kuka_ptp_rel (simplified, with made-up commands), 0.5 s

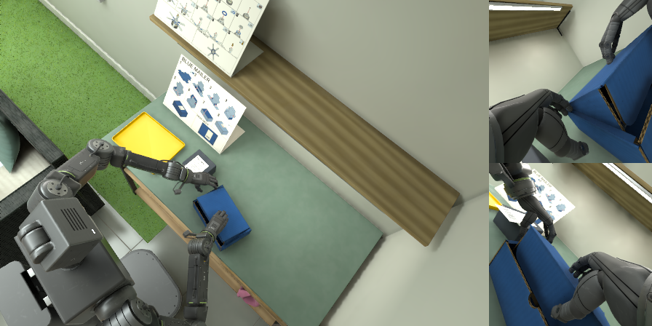R joints 16 31 -49 107 -5 -46 45, 497 -67 111, 32 12 -94, 88 31 34, 60, tips 14 4 105, 17 77 105, 3 76 105, -10 72 102, -22 71 93. L joints 44 36 -78 79 41 -10 29, 563 80 78, 20 -34 -92, -79 50 -35, 56, tips 13 -5 104, 17 -74 105, 4 -74 105, -11 -74 102, -23 -76 91. Torso joints 852. Base. Camera 213 -323 1505, 36 25 -90, 76 -64 12

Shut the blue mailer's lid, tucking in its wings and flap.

R: PTP_REL {A1 -2.48, A2 0.62, A3 0.30, A4 3.71, A5 -1.79, A6 -1.89, A7 0.47}
R: GRIP(53.1)
R: SET_thumb({thumb_x 0.0, thumb_y -3.7, thumb_z 0.0})
R: SET_ring({ring_x 0.0, ring_y 2.1, ring_z 0.0})
R: SET_little({little_x 0.1, little_y 1.3, little_z -0.2})
L: PTP_REL {A1 -0.08, A2 0.05, A3 0.11, A4 0.11, A5 -0.09, A6 -0.05, A7 0.01}
L: GRIP(41.5)
L: SET_index({index_x -0.1, index_y 1.0, index_z -0.2})
